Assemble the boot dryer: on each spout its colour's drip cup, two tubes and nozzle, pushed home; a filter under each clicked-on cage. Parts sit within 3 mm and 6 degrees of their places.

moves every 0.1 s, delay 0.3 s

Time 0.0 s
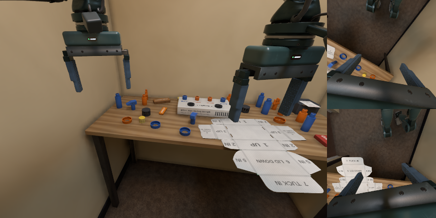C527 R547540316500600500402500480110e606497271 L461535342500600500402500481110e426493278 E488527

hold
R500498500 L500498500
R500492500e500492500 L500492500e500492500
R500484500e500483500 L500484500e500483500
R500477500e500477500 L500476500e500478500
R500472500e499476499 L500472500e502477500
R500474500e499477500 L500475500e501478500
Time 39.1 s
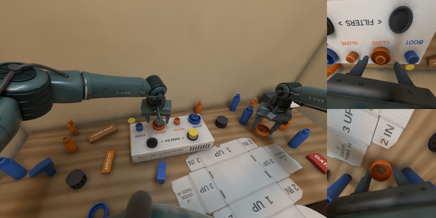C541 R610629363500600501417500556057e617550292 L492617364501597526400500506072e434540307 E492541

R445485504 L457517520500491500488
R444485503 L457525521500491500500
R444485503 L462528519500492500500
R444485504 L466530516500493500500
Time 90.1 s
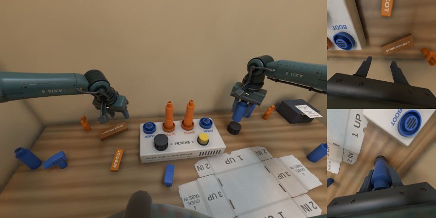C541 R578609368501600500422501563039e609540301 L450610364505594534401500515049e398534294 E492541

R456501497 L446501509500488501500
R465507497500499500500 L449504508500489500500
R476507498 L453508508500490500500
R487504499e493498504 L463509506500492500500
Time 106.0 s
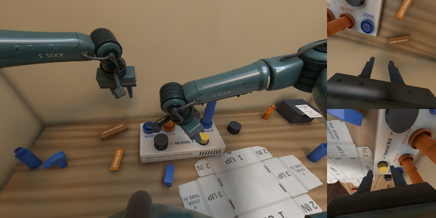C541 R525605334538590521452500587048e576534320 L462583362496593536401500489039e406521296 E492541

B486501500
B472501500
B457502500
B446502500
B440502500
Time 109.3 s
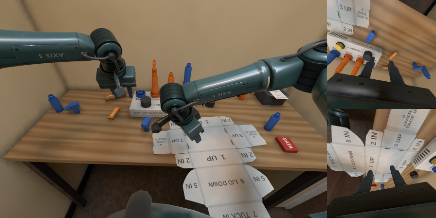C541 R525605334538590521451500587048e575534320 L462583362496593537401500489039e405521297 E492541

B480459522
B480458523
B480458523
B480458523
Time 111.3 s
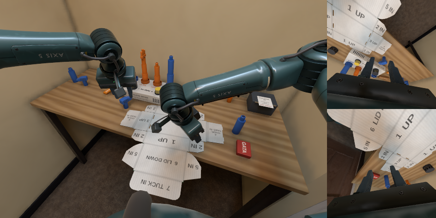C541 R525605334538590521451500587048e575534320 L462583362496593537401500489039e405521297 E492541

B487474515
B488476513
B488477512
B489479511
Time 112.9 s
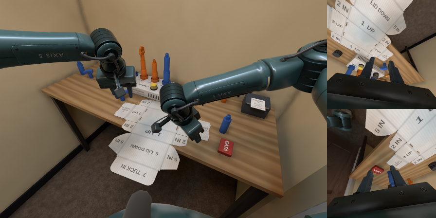C541 R525605334538590521451500587048e576534320 L462582362496593537401500489039e406521296 E492541

B542469500
B546467500
B547466500
B545468500
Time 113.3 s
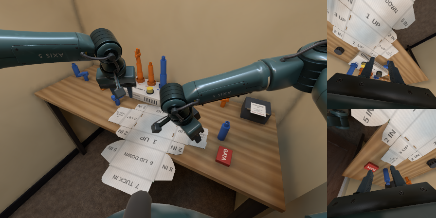C541 R525605334538590521451500587048e575534317 L462582362496593537401500489039e405521293 E492541

B539472499
B531478499
B521484500
B511492500
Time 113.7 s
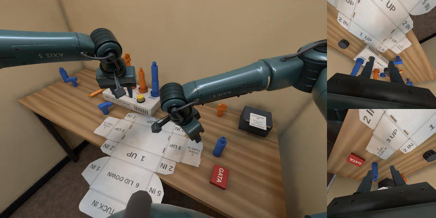C541 R525605334538590521451500587048e574534317 L462583362496593536401500489039e405521293 E492541

hold
hold
hold
hold
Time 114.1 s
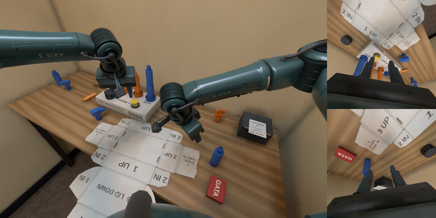C541 R525605334538590521451500587048e576534319 L462583362496593536401500489039e406521295 E492541

hold
hold
R505500505500502501500
R511501511499504502500
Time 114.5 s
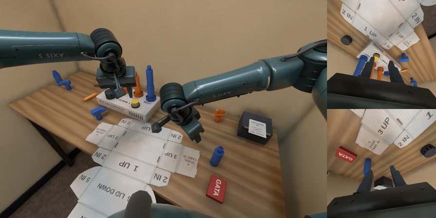C541 R525605334538590521451500587048e576534320 L462583362496593536401500489039e406521296 E492541

R520503521498507504500
R526504528497510506500
R533504535497512507500
R534504536497513507500
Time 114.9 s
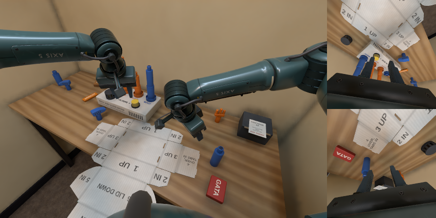C541 R528605337537591519455500589048e578534319 L462583362496593537401500489039e406521296 E492541

R534504537498513507500
R534503537499513507500
R535504538499513508500
R534504537499512508500
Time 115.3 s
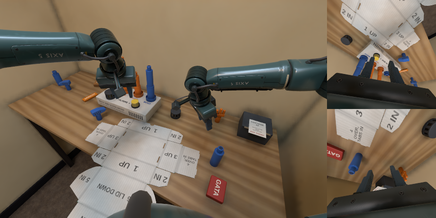C541 R541607351530595508471501596048e589537315 L462583362496593537401500489039e406521296 E492541

R533504538500512508500
R533505538500513507500
R531507535500512507500
R527510530501510506500
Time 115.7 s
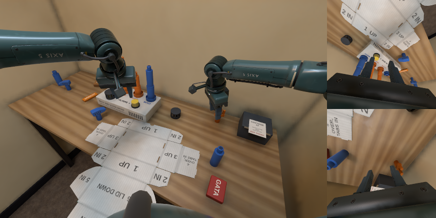C541 R555608367520598502489501599048e594540312 L462583362496593537401500489039e406521296 E492541

R519509521501507504500
R511507513501505502500
R505503507501502501500
hold
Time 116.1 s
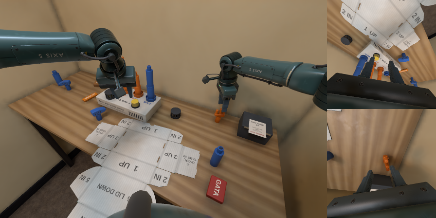C541 R567612381510599499506500600048e592544314 L462583362496593537401500489039e406521296 E492541

R500500500
hold
hold
hold
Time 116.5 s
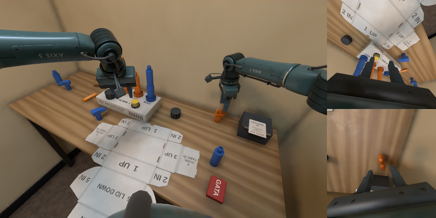C541 R569613384509600499508500600048e590546315 L462583362496593537401500489039e406521296 E492541

R499500500
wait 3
R500506502
R500514503
R500526503
R500534501500499500500
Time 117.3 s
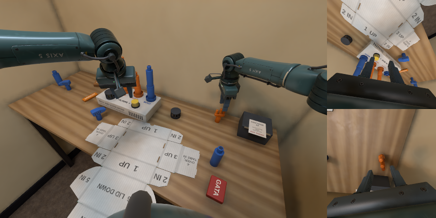C541 R569613384509600499508500600048e590546315 L462583362496593536401500489039e406521296 E492541

R500539500
R501537500
R501527500
R500515500
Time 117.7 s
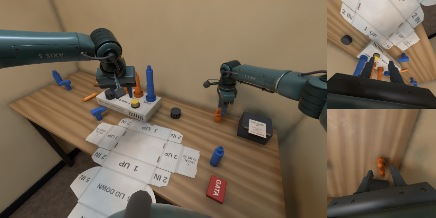C541 R569622384509600499508500600048e588550316 L462583362496593536401500489039e406521296 E492541

R500506500
hold
hold
R500500500500500500472
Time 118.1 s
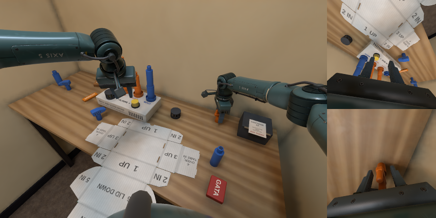C541 R569634384509600499508500600048e585557316 L462583362496593536401500489039e406521296 E492541

hold
hold
hold
hold
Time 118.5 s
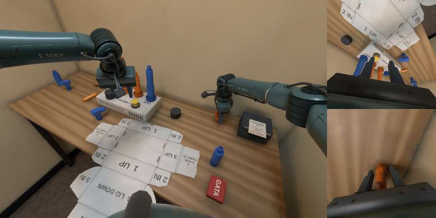C541 R569635384509600499508500600040e584557316 L462583362496593536401500489039e406521296 E492541

hold
hold
R500499500500500500493
R500499500500500500504
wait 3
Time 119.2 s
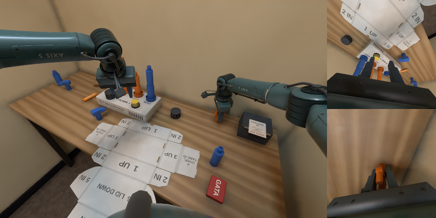C541 R569635384509600499508500600024e584557316 L462583362496593536401500489039e406521296 E492541

hold
R499493499
R497485498500499500500
R488478492500496500500
R479475485500492500500e514481496
R469475478500488500500e514479495
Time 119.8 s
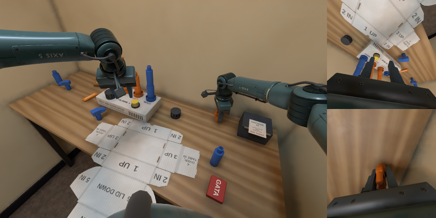C541 R569632384509600499508500600024e585556316 L462583362496593536401500489039e406521296 E492541

R463478474499487500500
R461481472499486500500
R459482472499485501500
R459482472499485501500
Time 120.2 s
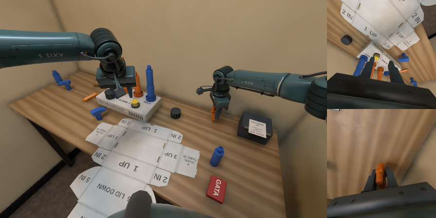C541 R559623377509600501494499600024e590549314 L462583362496593537401500489039e406521296 E492541

R459482472499485500500
R460482472500485500500
R459483472500485500500
R462484474499486500500
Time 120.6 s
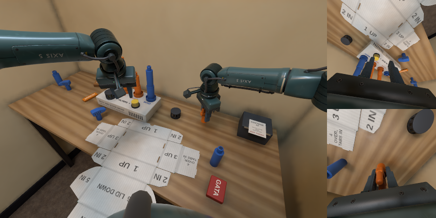C541 R542615365509600502473500596024e592544314 L462583362496593536401500489039e406521296 E492541

R467486477499488500500e486491506
R476490483499491501500e490492504
R485494489500494501500
R494497495
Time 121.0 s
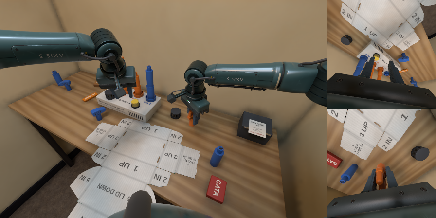C541 R526608354508600504454500589024e587541316 L462583362496593536401500489039e406521296 E492541

R498499499
hold
hold
B499501500
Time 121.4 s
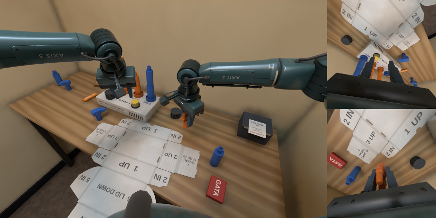C541 R521605350507600505447500585024e585538317 L462583362496593536401500489039e406521296 E492541

B497504499
B494510498
B490517496
B486523494
B483528493
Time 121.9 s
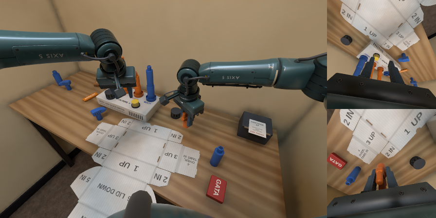C541 R521606350507600505447500585024e584538317 L462583362496593536401500489039e406521295 E492541

B481532493
B479535492
B478536491
B479535492
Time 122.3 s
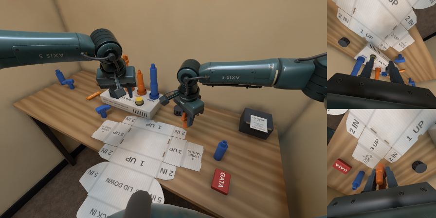C541 R521606350507600505448500585024e584538317 L462583362496593536401500489039e406521296 E492541

B481532493
B484528493
B487522494
B490516496
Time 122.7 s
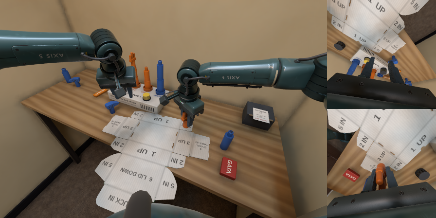C541 R521605350507600505448500585024e585539317 L462583362496593537401500489039e406521296 E492541

B494509498
hold
B501502499
B503504498
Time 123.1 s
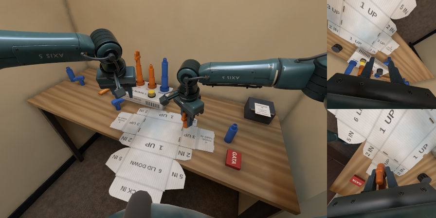C541 R521605350507600505448500585024e585538317 L463583362496593537401500489039e406521296 E492541

B503508496
B504510495
B505513493
B506516492
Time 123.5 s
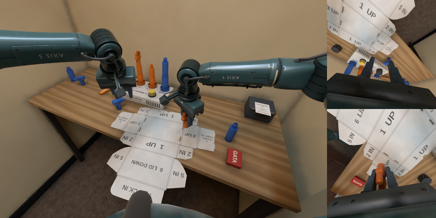C541 R521606350507600505448500585024e584538317 L462583362496593537401500489039e406521296 E492541

B507519490
B508521489
B509523488
B509525487
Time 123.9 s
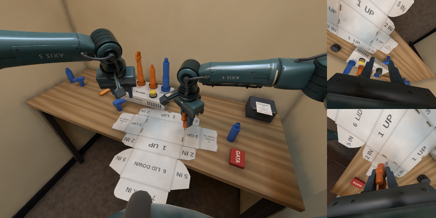C541 R521606350507600505448500585024e584538317 L462583362496593536401500489039e406521296 E492541

B510527485
B511529484
B513531484
B514533483
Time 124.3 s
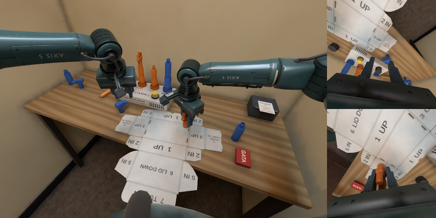C541 R521606350507600505448500585024e584538317 L462583362496593536401500489039e406521296 E492541

B514535482
B514536481
B514537480
B515538479
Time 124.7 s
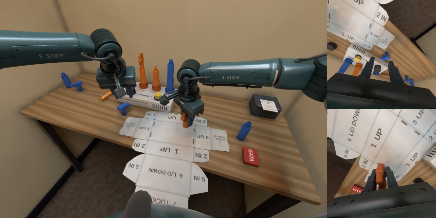C541 R521606350507600505448500585024e584539317 L462583362496593536401500489039e406521296 E492541

B516539479
B516540479
B516541479
B516541478
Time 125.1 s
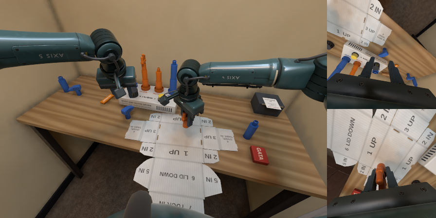C541 R521606350507600505448500585024e585539317 L462583362496593536401500489039e406521296 E492541

B517541478
B517541478
B517541479
B516541479
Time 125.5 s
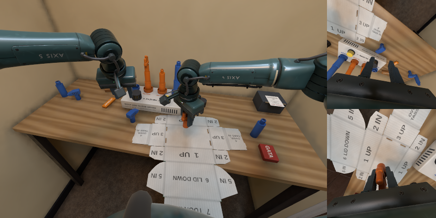C541 R521605350507600505448500585024e585538317 L462583362496593537401500489039e406521296 E492541

B516541479
B516540479
B515538479
B515537480
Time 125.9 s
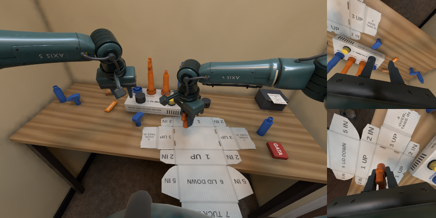C541 R521606350507600505448500585024e585539317 L462583362496593536401500489039e406521296 E492541

B515537480
B514536481
B513534482
B512532483
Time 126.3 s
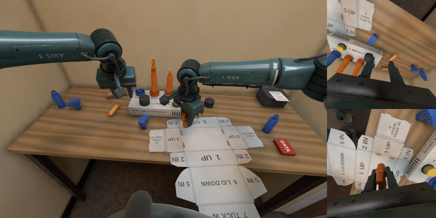C541 R521606350507600505448500585024e584538317 L462583362496593536401500489039e406521296 E492541

B512531484
B511529485
B511527486
B510524487
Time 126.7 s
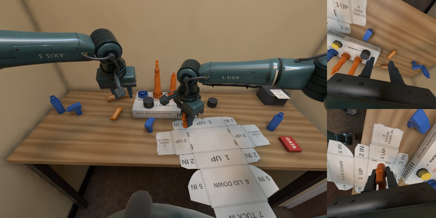C541 R521605350507600505448500585024e584538317 L462583362496593536401500489039e406521296 E492541

B509522488
B507520490
B506517491
B506515492
